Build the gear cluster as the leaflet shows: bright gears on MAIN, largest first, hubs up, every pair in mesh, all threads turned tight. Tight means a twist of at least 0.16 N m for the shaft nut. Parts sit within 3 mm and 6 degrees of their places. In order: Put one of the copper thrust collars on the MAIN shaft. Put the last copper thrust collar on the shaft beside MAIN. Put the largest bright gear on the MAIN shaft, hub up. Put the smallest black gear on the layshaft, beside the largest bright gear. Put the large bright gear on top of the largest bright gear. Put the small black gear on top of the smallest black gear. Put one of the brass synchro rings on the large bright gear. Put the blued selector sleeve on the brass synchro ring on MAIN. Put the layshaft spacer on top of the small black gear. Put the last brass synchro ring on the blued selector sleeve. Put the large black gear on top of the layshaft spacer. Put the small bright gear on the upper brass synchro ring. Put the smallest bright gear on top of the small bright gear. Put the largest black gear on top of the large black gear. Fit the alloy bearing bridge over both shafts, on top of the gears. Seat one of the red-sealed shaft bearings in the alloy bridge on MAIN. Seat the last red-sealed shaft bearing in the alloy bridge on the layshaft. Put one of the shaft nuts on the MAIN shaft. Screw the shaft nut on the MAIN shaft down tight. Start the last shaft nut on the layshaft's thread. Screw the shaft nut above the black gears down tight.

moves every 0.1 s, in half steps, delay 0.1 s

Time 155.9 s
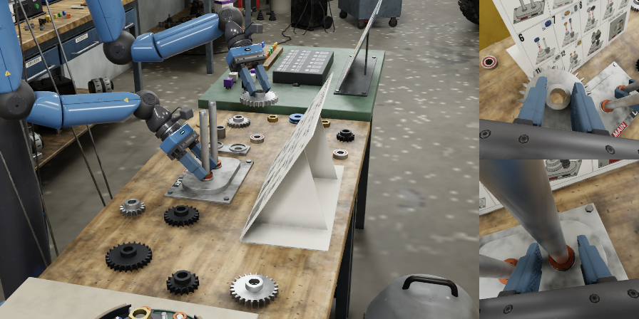C525 R479669604567568472461500408048e372610582 L511628643535569436412500453033e413609683

R468468511500500500506 L409438434498498499500
R449446510501500504500 L411462433498496501500
R438426500503502510500 L420484435
R445420467506502515500 L438498448
R461420434507502519500 L459504465
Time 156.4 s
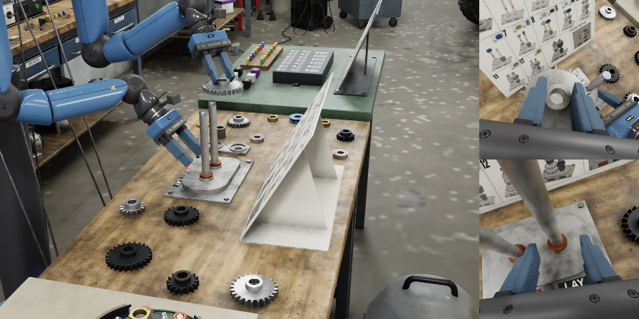C525 R469658605565571472461500408054e364610577 L488616626536569437413500451033e398610683

R483434407507504519500 L481504482
R504450393506504515500 L495500495499500498500
R522462384505506509500
R529472380502510508500
R536480380501512504500
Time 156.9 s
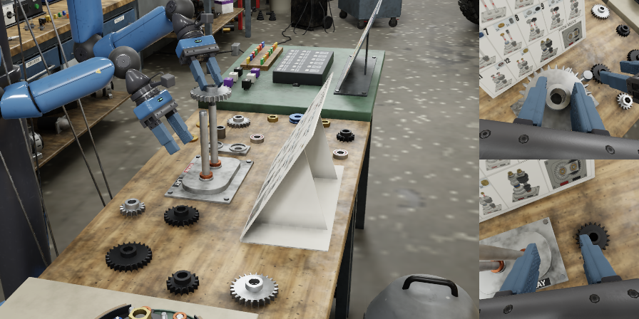C525 R466641581554581476458501409054e358610577 L483618621536568437413500451033e393610685

R542486381498514501500
R548490379498516499500
R552492378497518497500
R554494379494520493500
R557496381492522492500
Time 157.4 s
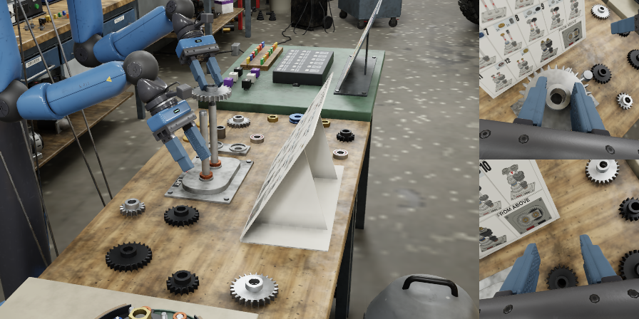C525 R478638548549582469447500415054e373610579 L483618621536568437413500451033e393610685

R559494382491524490500
R559492382491524488500
R557490383489524489500
R555486383489526489500
R553484390489524491500
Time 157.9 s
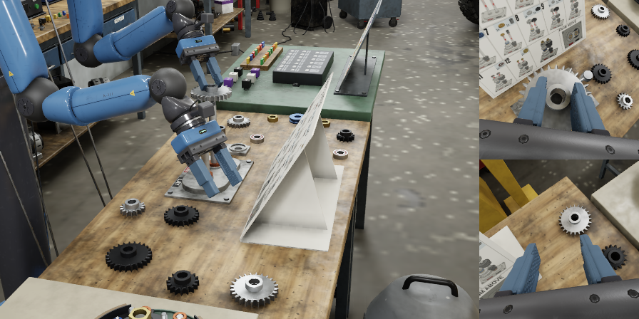C525 R494637516548574453430500428054e392607571 L483618621536568437413500451033e393610685

R545484401492520494500
R533484425495514495500
R521488449497508497500
R510492475498504499500
hold
